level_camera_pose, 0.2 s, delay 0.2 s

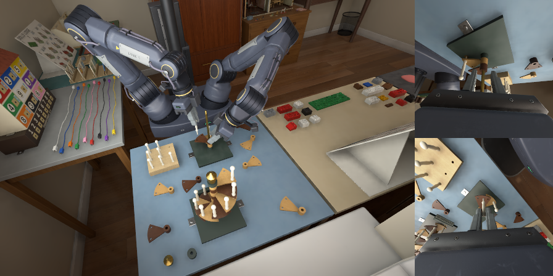R -92 488 556, 16 98 -6, 39 -1 92, 10. L -29 542 517, -58 80 14, -23 0 -97, 32. Base. Camera 1363, -7 72 69, 100 9 0
R477622389516598494539499592010 L493636379442580514477500403032 B500500500

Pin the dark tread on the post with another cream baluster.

R481624392516598494537500593000 L501625363441580509485500401036
